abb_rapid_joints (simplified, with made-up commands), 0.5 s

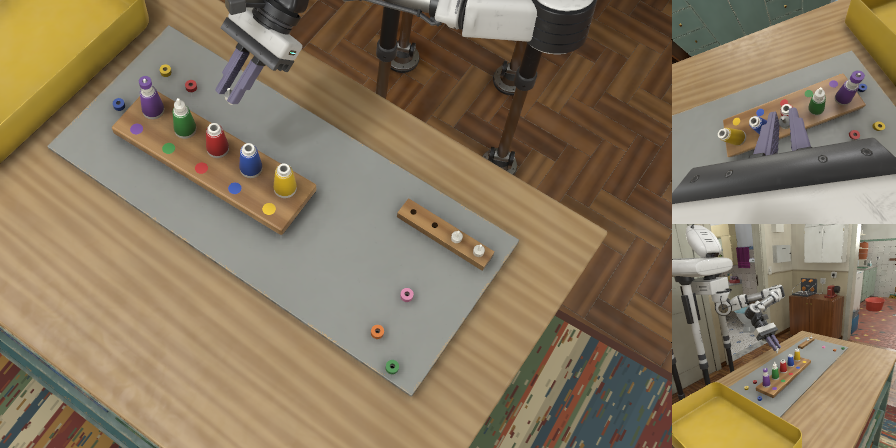R joints -27 101 88 126 128 71 -81, 694 -317 154, 65 -37 -66, -49 -87 0, 15. Torso joints 597. Camera 1439 16 1319, -44 -10 -90, -24 97 1
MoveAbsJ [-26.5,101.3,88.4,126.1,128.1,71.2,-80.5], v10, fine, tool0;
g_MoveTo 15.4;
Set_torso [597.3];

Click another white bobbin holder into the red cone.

MoveAbsJ [-23.1,100.0,91.9,119.0,130.0,67.5,-78.6], v100, fine, tool0;
g_MoveTo 0.2;
Set_torso [596.4];
